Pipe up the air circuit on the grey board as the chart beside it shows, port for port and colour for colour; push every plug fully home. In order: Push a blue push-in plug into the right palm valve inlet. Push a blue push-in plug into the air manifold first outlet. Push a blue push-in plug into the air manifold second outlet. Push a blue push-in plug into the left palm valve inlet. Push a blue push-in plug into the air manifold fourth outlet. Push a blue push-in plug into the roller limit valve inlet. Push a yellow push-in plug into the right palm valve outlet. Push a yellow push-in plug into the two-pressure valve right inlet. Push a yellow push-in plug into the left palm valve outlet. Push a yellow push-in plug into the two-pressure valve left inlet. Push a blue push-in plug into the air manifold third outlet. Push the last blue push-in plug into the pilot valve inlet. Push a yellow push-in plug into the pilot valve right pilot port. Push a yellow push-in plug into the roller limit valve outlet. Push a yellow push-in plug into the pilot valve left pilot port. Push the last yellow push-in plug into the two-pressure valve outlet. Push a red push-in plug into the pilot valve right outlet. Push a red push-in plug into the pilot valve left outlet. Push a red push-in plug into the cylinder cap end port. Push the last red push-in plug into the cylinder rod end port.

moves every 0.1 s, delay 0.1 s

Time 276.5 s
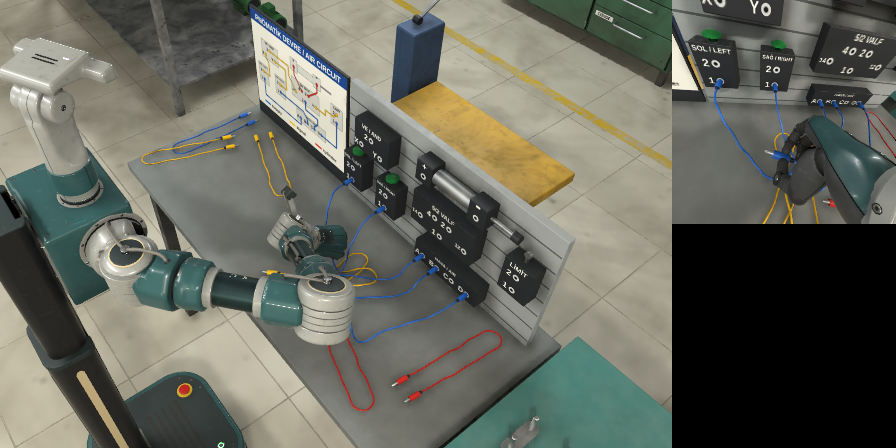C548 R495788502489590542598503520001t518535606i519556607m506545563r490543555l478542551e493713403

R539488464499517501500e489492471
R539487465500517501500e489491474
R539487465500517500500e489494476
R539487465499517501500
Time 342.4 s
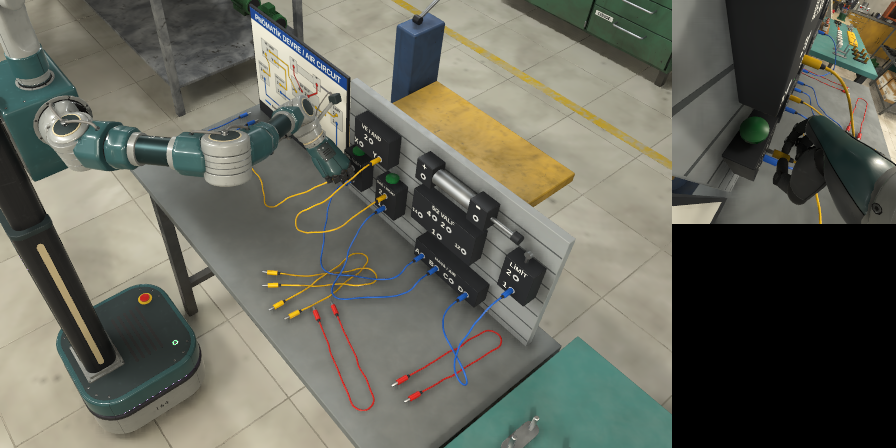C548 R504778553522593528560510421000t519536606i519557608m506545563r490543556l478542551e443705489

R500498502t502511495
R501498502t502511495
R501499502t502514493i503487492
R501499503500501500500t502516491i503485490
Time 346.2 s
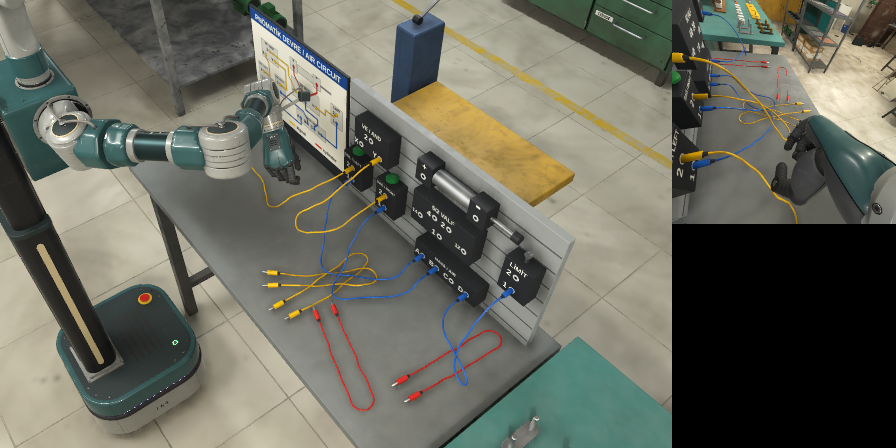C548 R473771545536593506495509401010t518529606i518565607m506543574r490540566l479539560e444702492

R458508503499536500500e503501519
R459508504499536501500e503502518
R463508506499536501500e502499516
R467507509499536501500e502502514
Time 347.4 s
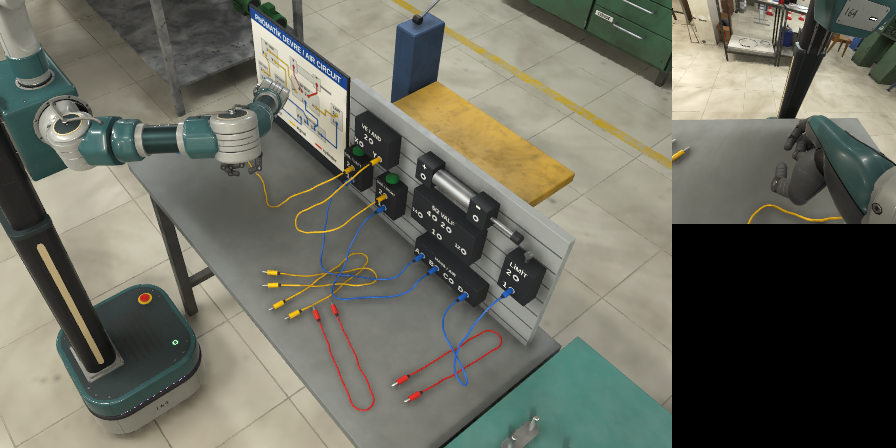C548 R439778553512592463402506482010t518529606i518565607m506543574r490540566l479539560e446705506

R493502508500515501500
R487504516500529501500
R484505519499535502500
R483505518499536503500
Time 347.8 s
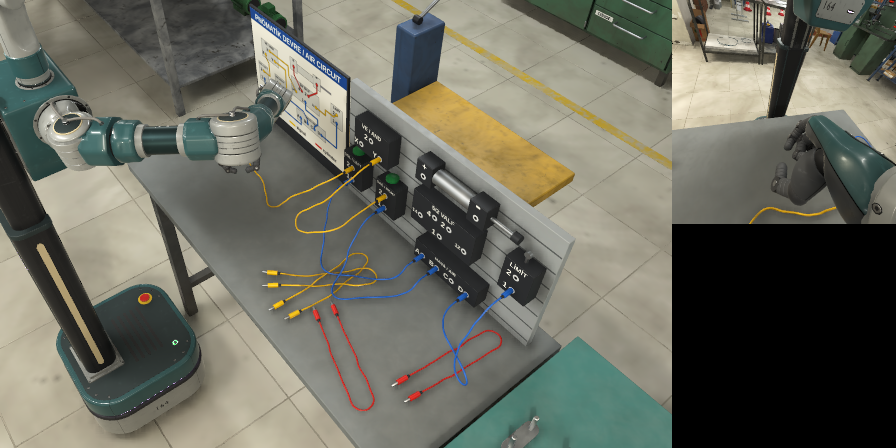C548 R436779556504592462400505502010t518529606i518565607m506543574r490540566l479539560e446707505

R483505518500537505500
R483506517501537506500e497506477
R484506516502537507500
R484505516504537508500
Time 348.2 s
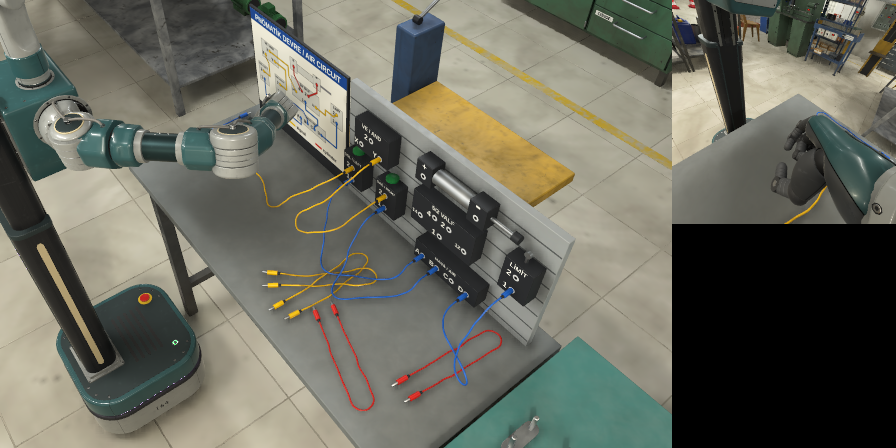C548 R429782564478591465414499551010t518529606i518565607m506543574r490540566l479539560e445710498

R486506517505538508500
R488507518506538507500
R491508521507538506500
R494509525508538505500
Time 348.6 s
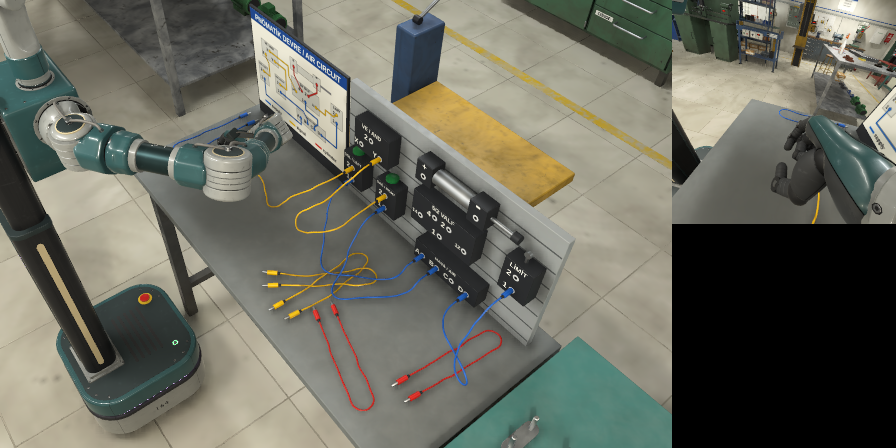C548 R423784572455589489453487587010t518529606i518565607m506543574r490540566l479539560e443714485

R498510528508537504500
R500510530507537503500
R501511532505537501500
R500511534503536500500
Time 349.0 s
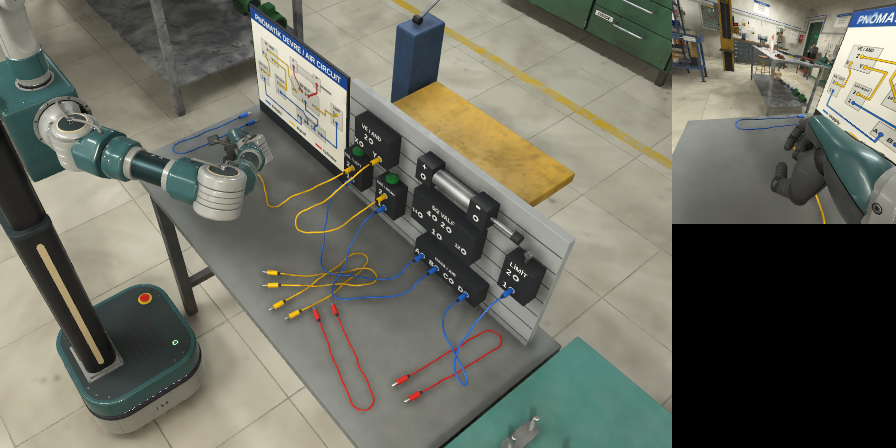C548 R422788585453585523504476597010t518529606i518565607m506543574r490540566l479539560e440718478

R500509535502535500500e514486540
R501509534499534500500e512497545
R501513532495533502500e510509545
R500515530492531503500e507518546
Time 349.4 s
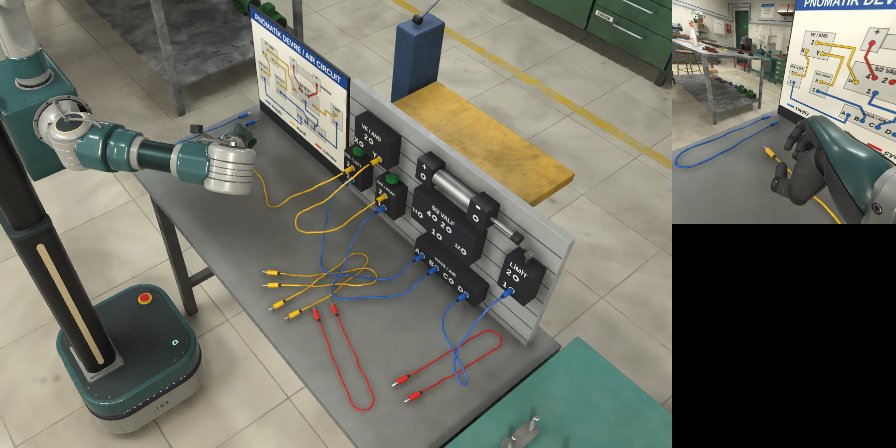C548 R423793602471584546556476579010t518529606i518565607m506543574r490540566l479539560e445715497

R499519526490525504500e504517545
R499521522490518506500e501510544
R499523516491511506500e500505535
R499522510492505505500e499503525
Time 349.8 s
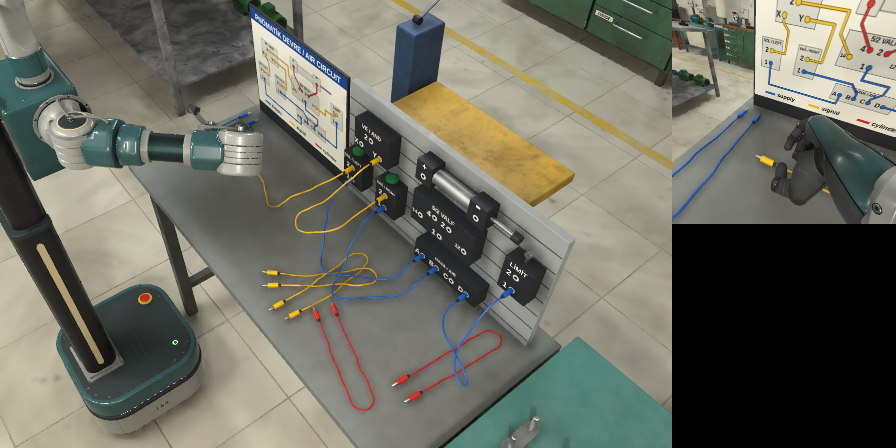C548 R424800611479587543578489561010t518529606i518565607m506543574r490540566l479539560e446720511

R499516504494501504500e499500515
R499511501496500503500e499500509
Re500500503
hold
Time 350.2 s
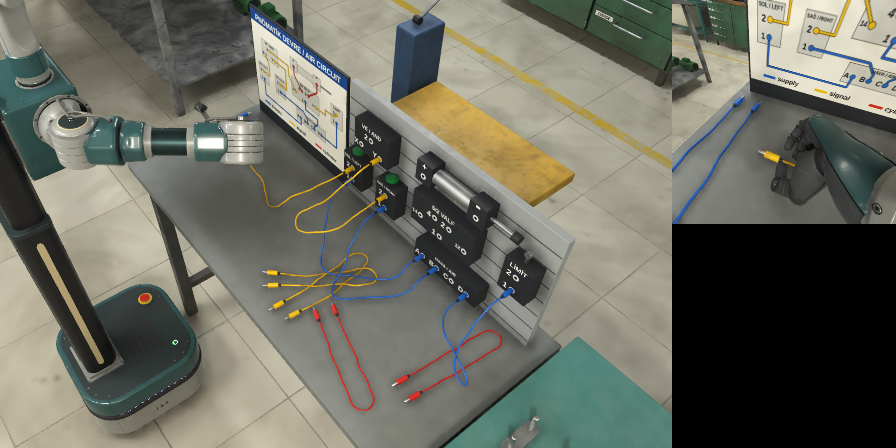C548 R424808613474590536581500558010t518529606i518565607m506543574r490540566l479539560e446721519

hold
hold
R499500501
R498501502
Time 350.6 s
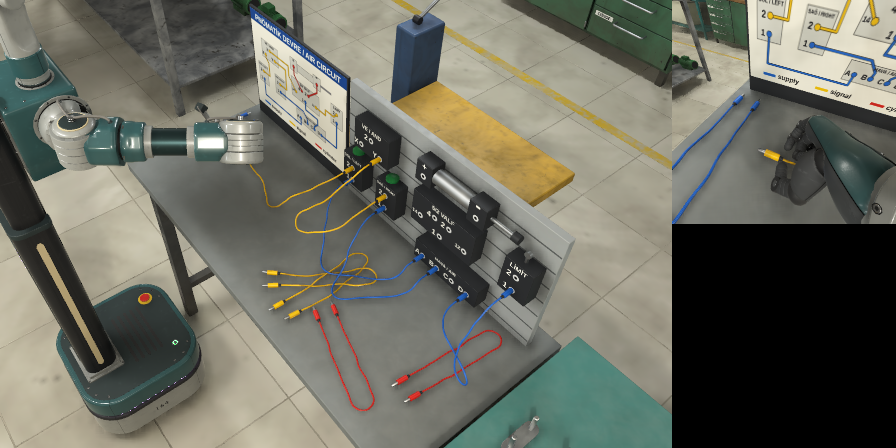C548 R424808613474590536581500558010t518529606i518565607m506543574r490540566l479539560e446721519

R498501502
R498502503
R498502505500501500500
R497503506
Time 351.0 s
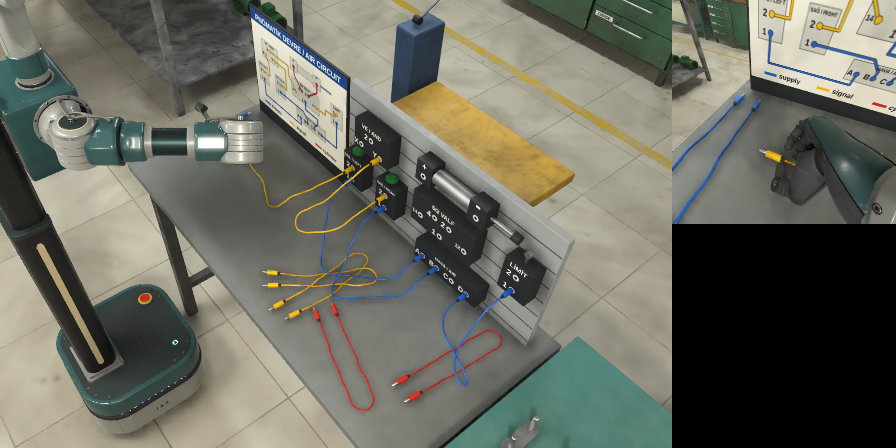C548 R424809614474590536581500558010t518529606i518565607m506543574r490540566l479539560e446721520

R497503505500501500500
R497503504500502500500
R498502505
R498503504500501499500
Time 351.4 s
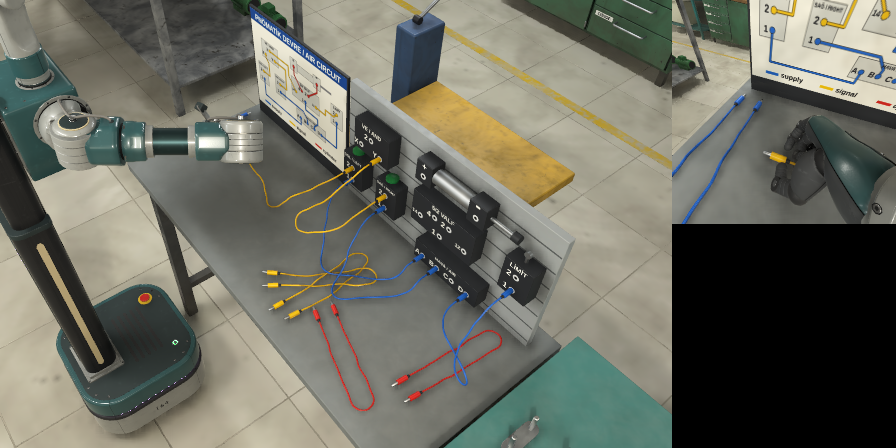C548 R423810617475590537583500556010t518529606i518565607m506543574r490540566l479539560e445723522

R498504503
R498505501
R499505501
R499506500
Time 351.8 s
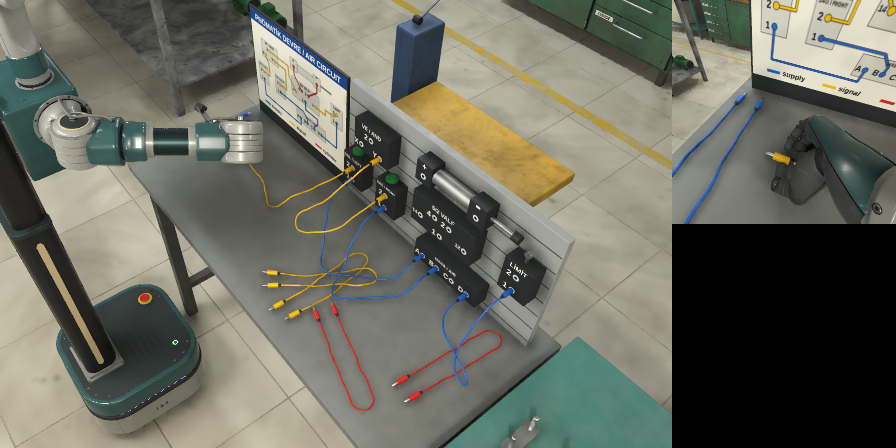C548 R423812618476590537583500556010t518529606i518565607m506543574r490540566l479539560e445725524

R499506500e499502503
R499506500
R499505500
R498506499
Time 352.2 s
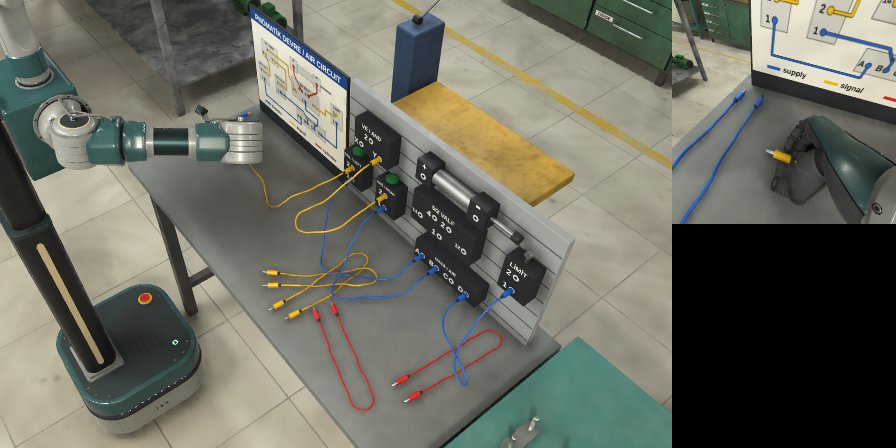C548 R423814618476590537583500556010t518529606i518565607m506543574r490540566l479539560e445726524

R499499500
Rt499499501
hold
hold
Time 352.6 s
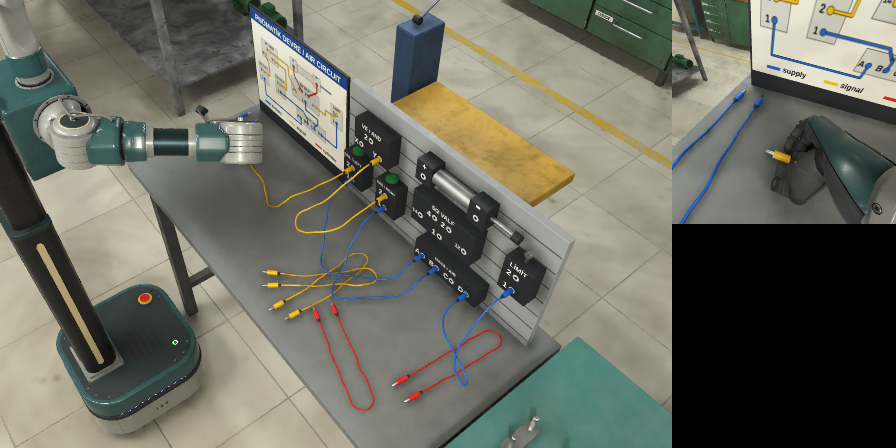C548 R424814618476590537583500556010t518529606i518565607m506543574r490540566l479539560e445726524

hold
R498500500
Rt500504500i500495500
R498500500
Rt500504500i500495500
Ri501495500
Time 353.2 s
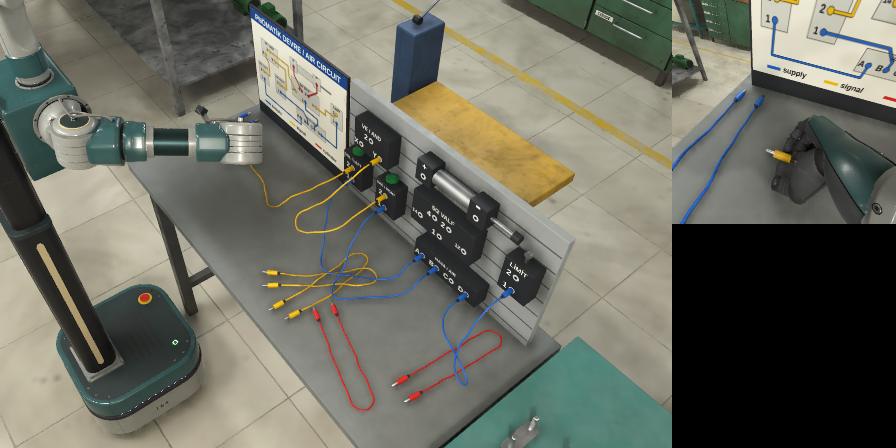C548 R423814618476590537583500556006t518532606i518562608m506543574r490540566l479539560e445726524

Rt500502500i501495500
R499500500i501495500
R499502500t500499500i500499500
R499505500t500502498i500497498m500500499r500500498l500500499
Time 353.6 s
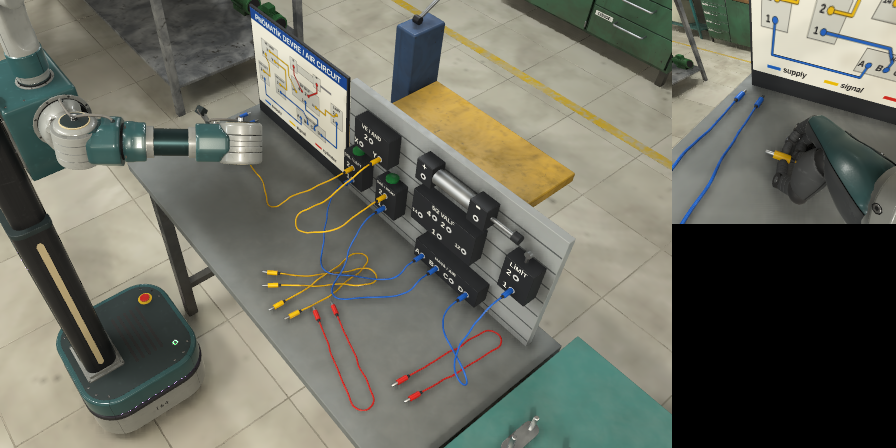C548 R423814618476590537583500556002t518534606i519557608m506543574r490540566l479539560e445726524

Rt500505497i500495497m500500497r500500497l500500497
Rt500506497i501495497l501500497
Rt500506498i501493498m500500497r500500497
R498504499t500506498m500500497r500500497l501501498
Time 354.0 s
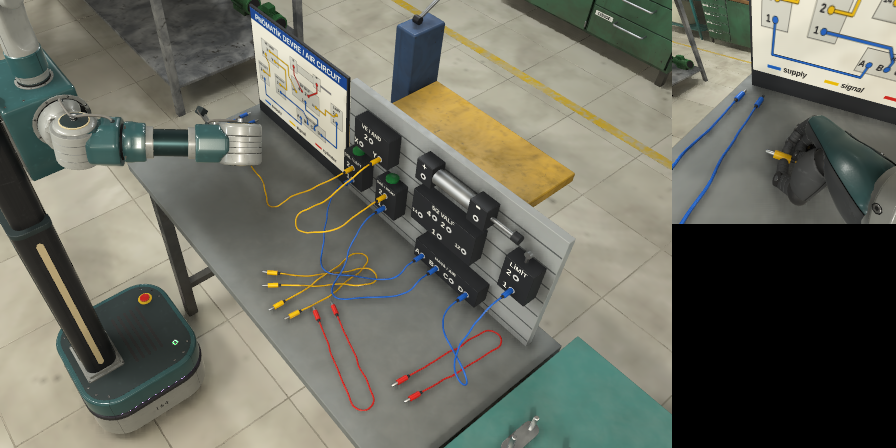C548 R423814618476590537583499556000t518535605i519556606m506543572r490540564l479539557e444727524

Rm500500497l500500498
R498504499t500511495i502489495m500500497r500500497l500500498
R498502499t502518491i504484490m500500497l500500498
R498497499t502518490m500500497r500500497l500501498
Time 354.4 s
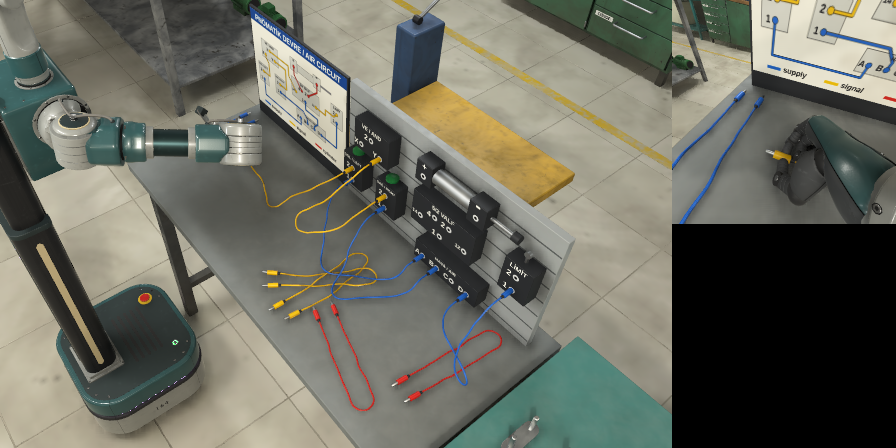C548 R423814618476590537583499556000t518535605i519556607m506544568r490540560l479539554e444727524

R499490499499501501500t502519489i504482489m500500497l500501498
R502481496499502500500t502517490i504483489r500501498l500501498
R507474491500505500500t501512493i503487492m500501498r500501498l500501498e504478489
R513470484500509500500t500508496i502491495m500501498
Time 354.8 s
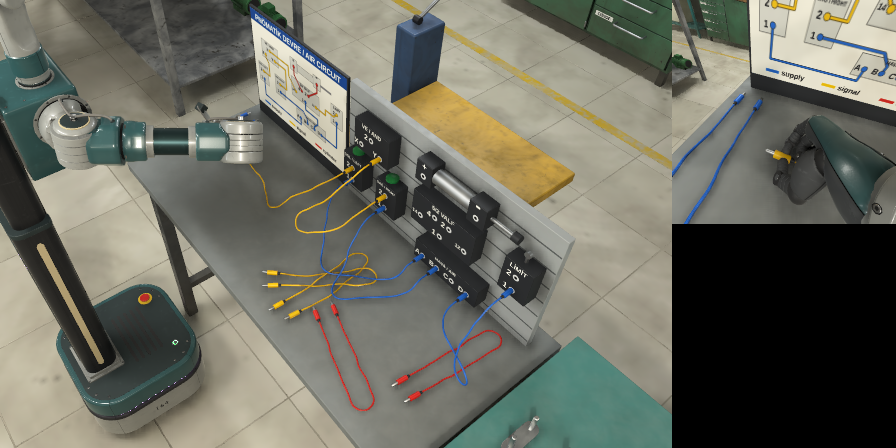C548 R424809616476590537584500554000t518536606i519556608m507544564r491541558l479541552e445721522

R518470477499512500500r499501499l500501499
R523471470499515501500t500509495i502490494m500501499
R527473465499518501500t501512494i502488493r499502499
R530474463499519501500t501514492i502487491
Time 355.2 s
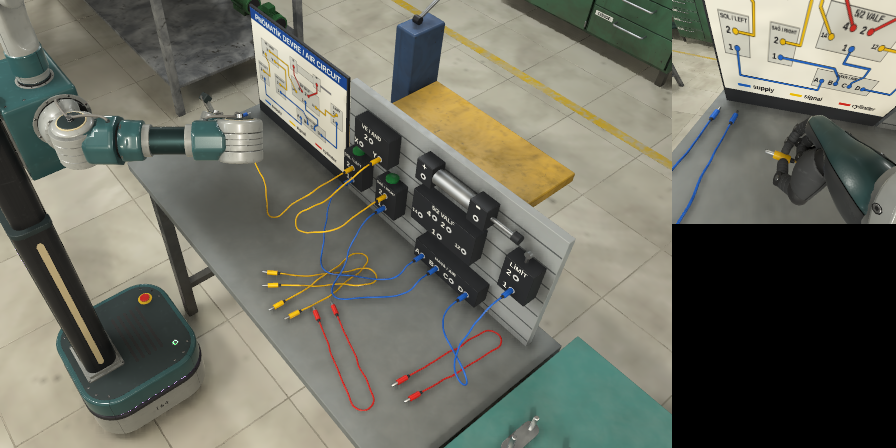C548 R432798608482590540592501540000t518535606i519556608m507545562r490542556l478542551e446715513

R530475462499520501500t501516491i503485490
R530475462499520501500t502517490i503483489
R530474463499520501500t502519488i503482487
R530474463499519500500
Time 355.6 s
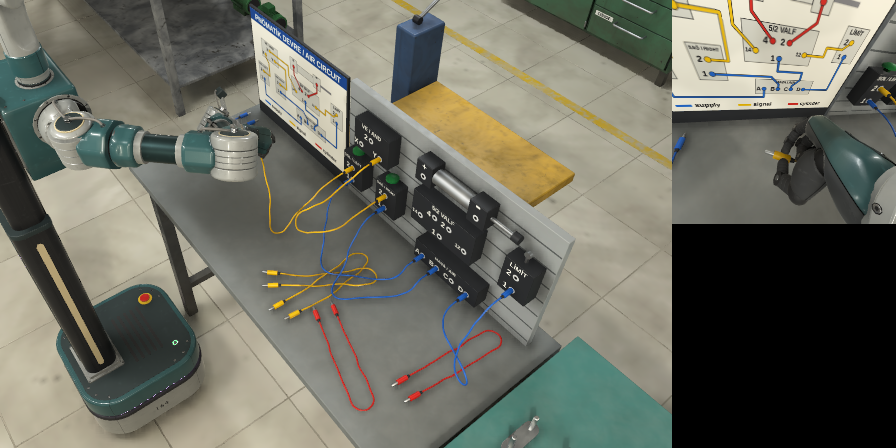C548 R445787592492590543599503512000t518535606i519556608m506545562r490543556l478542551e445711496

R530474463499519500500
R530474463499520501500e489491470
R530474463499520501500e489490472
R530474463500520501500e488493473
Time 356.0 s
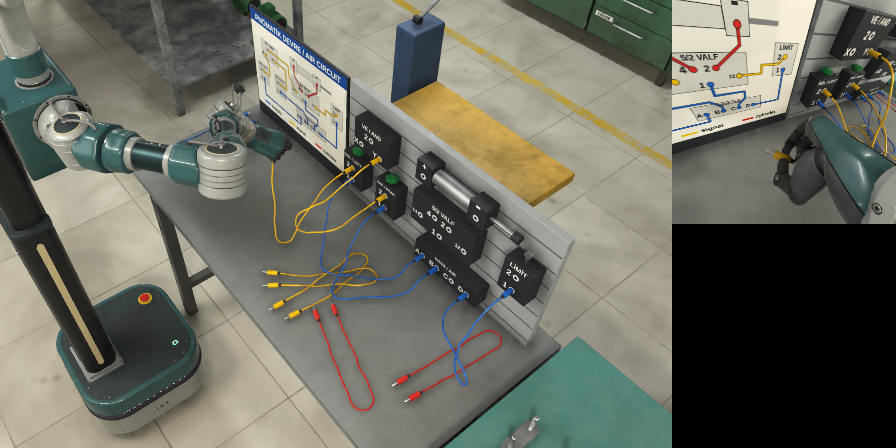C548 R459777576503590543599505484000t518535606i519556608m507545562r490543556l478542551e441707482

R530474463500520501500e488494474
R530475463500520501500t502517490i504483489e489498479
R530474463499520500500t502519488i504482487e490499480
R530474463499519500500e491497485
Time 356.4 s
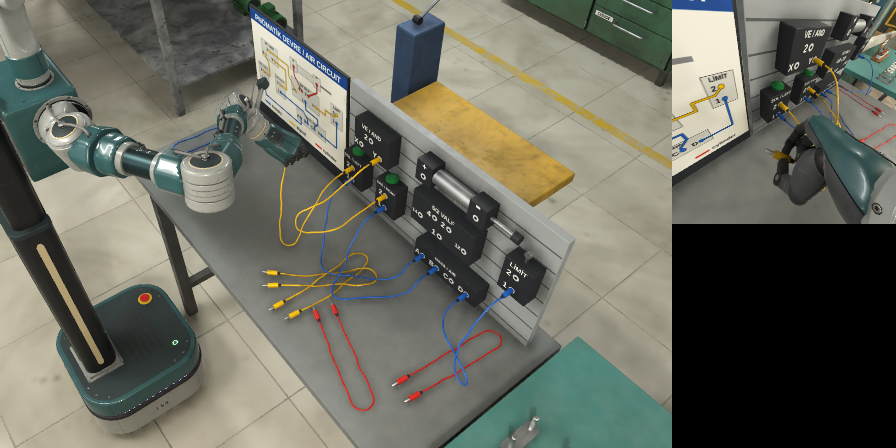C548 R472766560513590541590507456000t518535606i519556608m507545562r490543556l478542551e436705471

R530474463500519500500e491497486
R529476467500519501500t502517490i504483488
R529479472500518501500t502513493i503487492
R529484481500514500500t501509495i502490494r500501499
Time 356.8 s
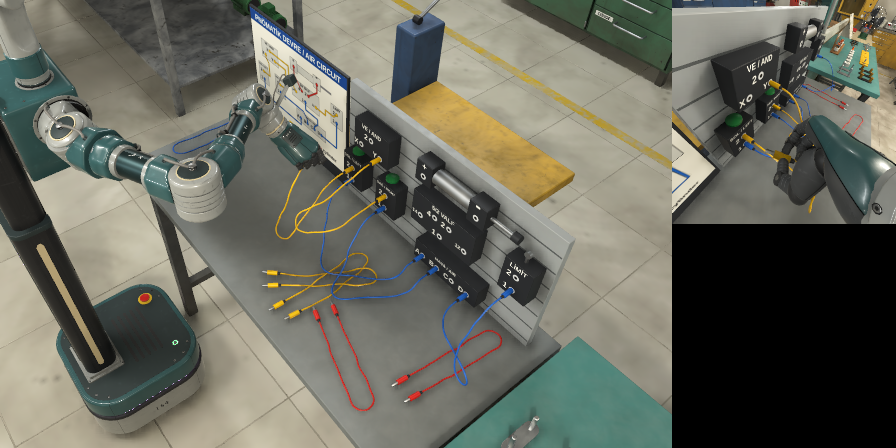C548 R486756545523590536574508433000t518535606i519556608m507545562r490543556l478542551e433704465

R528491492500510500500t501508496i502491495
R524498502500506500500
R520503509500503499500
R515504510
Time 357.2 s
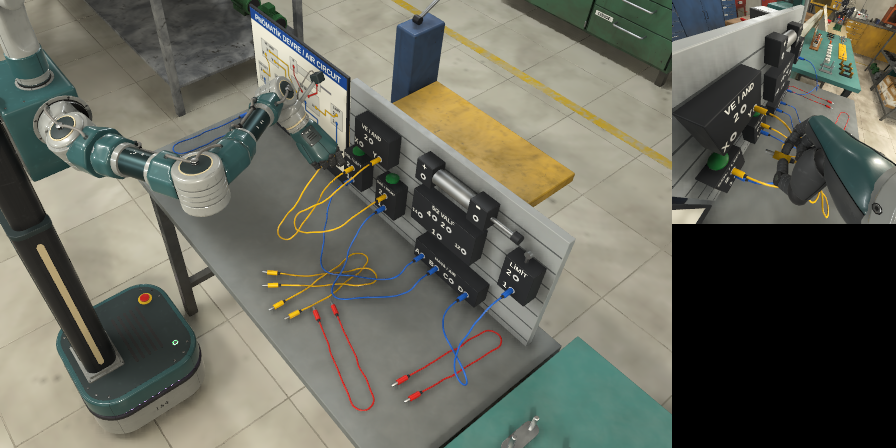C548 R499752541527591532562509422000t518535606i519556608m507545562r490544555l478542550e436702471

R509503508
R504501505
hold
R499499500
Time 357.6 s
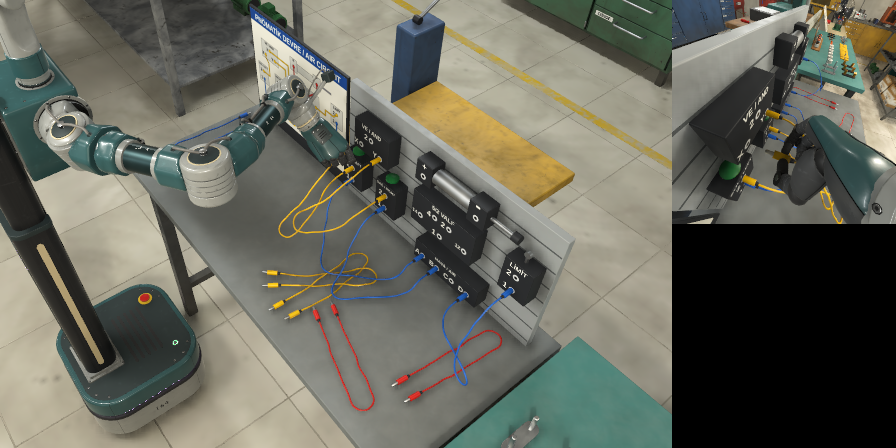C548 R504753543528590532562508422000t518535606i519556608m507545562r490544555l478542550e437702474

Re500496501
hold
hold
hold
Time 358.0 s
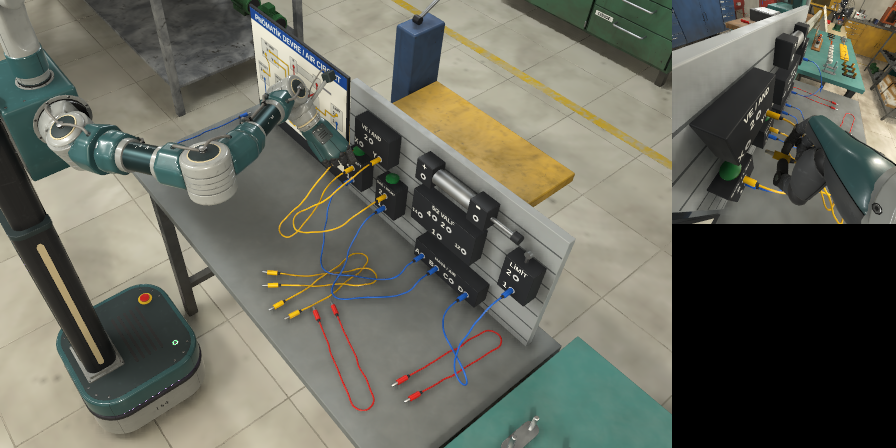C548 R504753543528590532562508422000t518535606i519556608m507545562r490544555l478542550e437701474

R501499503500501500500
R504498506499502501500
R507497509499503501500
R509497510499503500500
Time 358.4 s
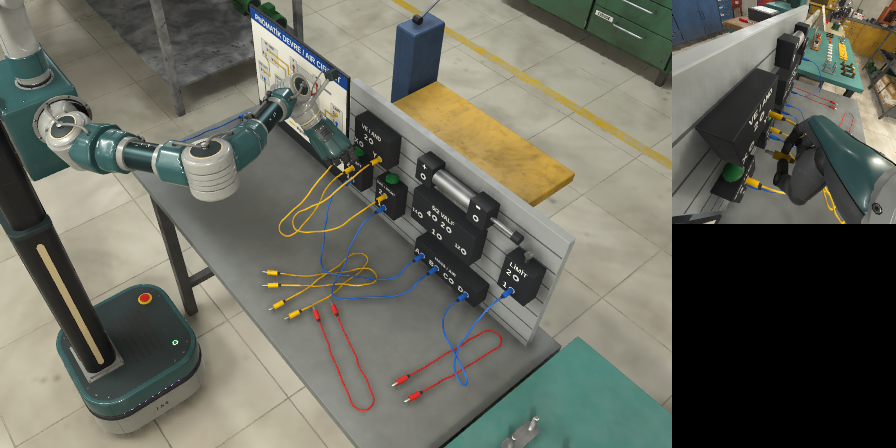C548 R505753545528591531561508421000t518535606i519556608m507545562r490544555l478542550e438701476

R507498508
R505498506500501500500
R503498504
R502499502
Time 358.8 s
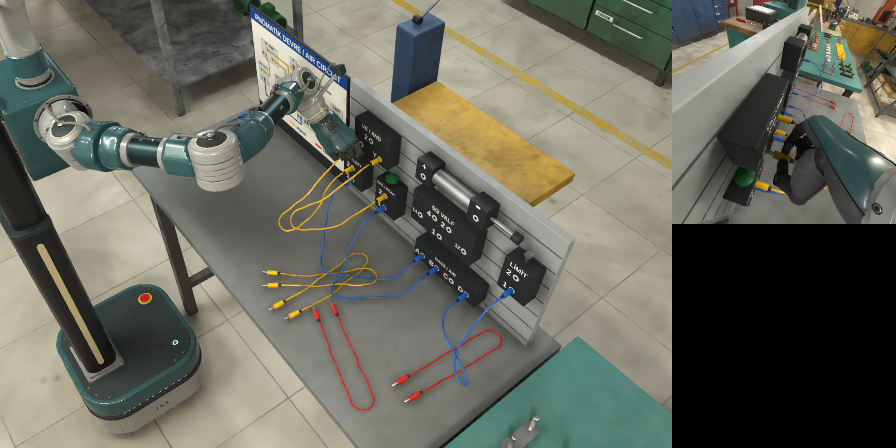C548 R509752548529591530558508419000t518535606i519556608m507545562r490544555l478542550e440700481

hold
R499499501
hold
hold
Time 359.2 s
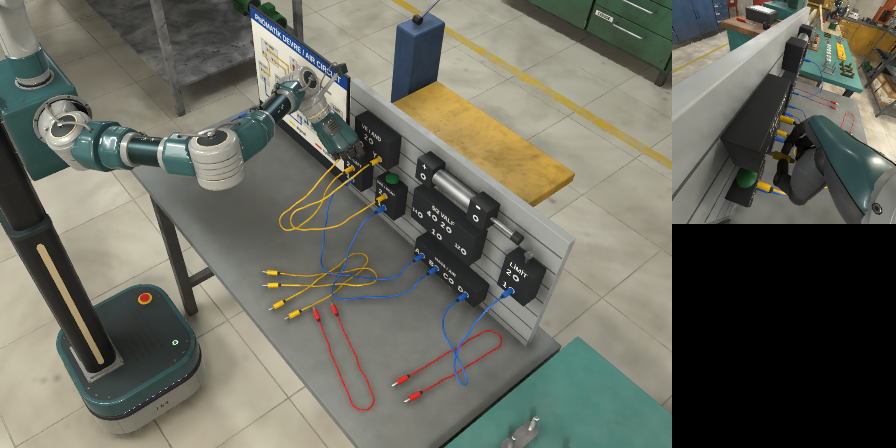C548 R509752548529591530559508419001t518535606i519556608m507545562r490544555l478542550e440700482

R499499501t502510495i502490494r500500501
R500498502t502511494i502489493
R500498503t502512493i501487491
Rt502515492i498485489
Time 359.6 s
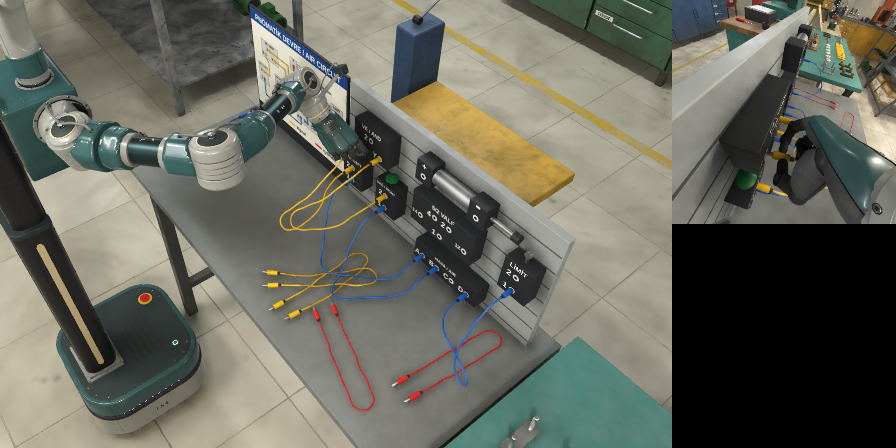C548 R510752548529591530558508419001t517535606i523556609m507545562r490543556l478542551e440700482

R500498504t504517490i502483488
R501499503500501500500t504520488i504482487
R503499504500503500500t504522486i505480484
R504498505500504500500t504524484i505478482
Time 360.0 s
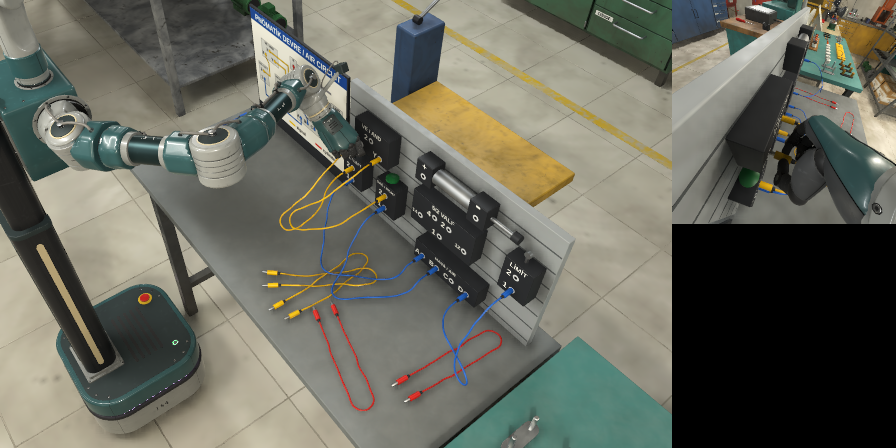C548 R510752549529591530558508419000t517535606i519556608m507545562r490543556l478542551e441700484

R504498506500504500500
R505498507500504499500
R506499508t506523485
R507499509
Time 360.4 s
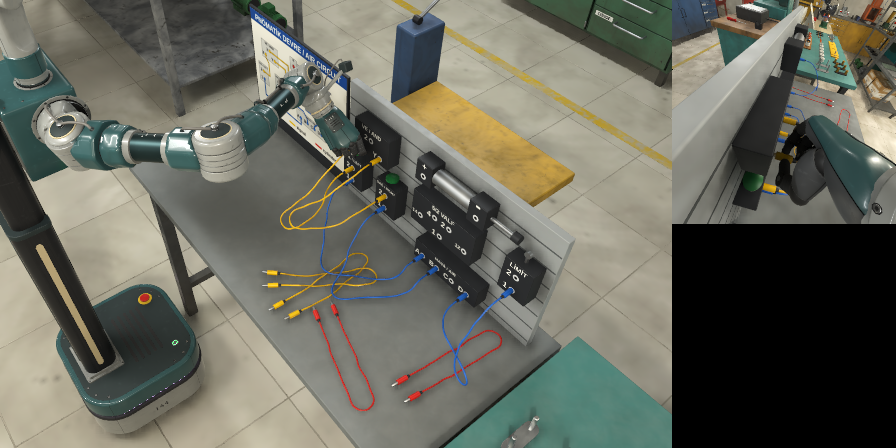C548 R511752550531591527553508415000t515536606i519556608m507545562r490543556l478542551e442699488

R506499508
R505498507t506523485i505478483
hold
hold
